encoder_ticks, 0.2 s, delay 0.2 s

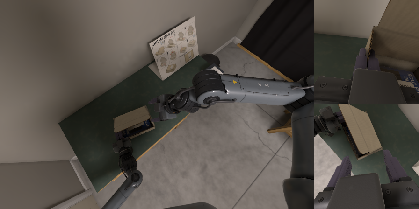R joints 78 42 -85 126 -59 -15 72, 406 -18 338, 19 52 -83, 97 1 23, 70. L joints -17 14 -46 89 66 9 22, 394 207 124, 95 30 -6, 30 -95 4, 7. Torso joints 757. Base. Head -8 68. Camera 216 -8 885, 37 -5 -93, -14 -99 0
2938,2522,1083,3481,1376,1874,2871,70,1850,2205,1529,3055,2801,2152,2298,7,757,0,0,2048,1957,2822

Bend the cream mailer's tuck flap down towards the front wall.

2989,2272,1000,3373,1254,1717,2945,70,1850,2206,1528,3058,2797,2145,2297,0,756,0,0,2048,1957,2822
